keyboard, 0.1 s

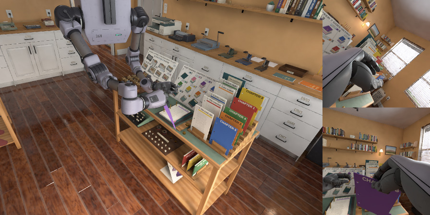R 46 519 843, 35 61 71, 81 -58 10, 0, tips 14 42 124, 21 53 125, 5 52 125, -12 43 56, -28 40 51. L 123 578 1044, 46 -1 -89, -88 16 -45, 21, tips 15 -29 124, 22 -65 125, 5 -65 125, -11 -40 66, -27 -38 60. Base. Camera 867, 5 56 82, 100 -8 0

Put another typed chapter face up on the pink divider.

R> d10 r1 w3 q1 L> a12 r5 s20 i3 e2 l6
